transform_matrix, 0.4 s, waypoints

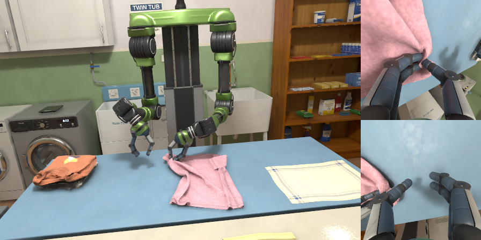R 404 -255 941, 15 0 -99, -22 -97 -4, 35, tips 0 -27 146, 12 25 147, -12 26 147. L 379 -109 888, 0 -53 -85, 1 -85 53, 0, tips 0 8 145, 12 -6 146, -12 -5 146. Base. Camera 1541 -138 1458, -95 6 -31, 8 99 -6
right matrix: 0.965 -0.220 0.146 0.404 -0.223 -0.975 0.005 -0.255 0.142 -0.037 -0.989 0.941; gripper: 0.035; thumb: 0.000 -0.027 0.146; index: 0.012 0.025 0.147; middle: -0.012 0.026 0.147
left matrix: 1.000 0.005 0.001 0.379 0.005 -0.850 -0.526 -0.109 -0.002 0.526 -0.850 0.888; gripper: 0.000; thumb: 0.000 0.008 0.145; index: 0.012 -0.006 0.146; middle: -0.012 -0.005 0.146
base: 0.000 0.000 0.000

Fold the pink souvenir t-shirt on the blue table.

right matrix: 0.965 -0.218 0.146 0.404 -0.221 -0.975 0.003 -0.255 0.142 -0.035 -0.989 0.941; middle: -0.012 0.025 0.147
left matrix: 1.000 0.005 0.001 0.380 0.005 -0.823 -0.568 -0.100 -0.003 0.568 -0.823 0.899; thumb: 0.000 -0.018 0.129; index: 0.012 0.013 0.136; middle: -0.012 0.016 0.135
